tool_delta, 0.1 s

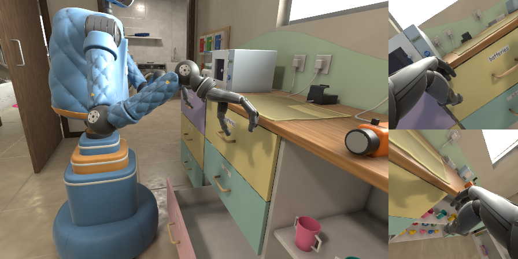R 135 196 583, 28 93 -22, 93 -32 -20, 49, tips 17 14 123, 27 79 124, 6 79 124, -16 80 121. L 22 219 1050, 49 87 -6, -86 48 -15, 49, tips 17 -14 124, 27 -79 125, 6 -79 124, -16 -80 121. Camera 1021, 1 33 95, 100 -3 0

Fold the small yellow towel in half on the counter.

R510534472496506498499t500500500i500500500m500500500r500500500 L533472469500509508500t500501500i500500500m500501500r500499500
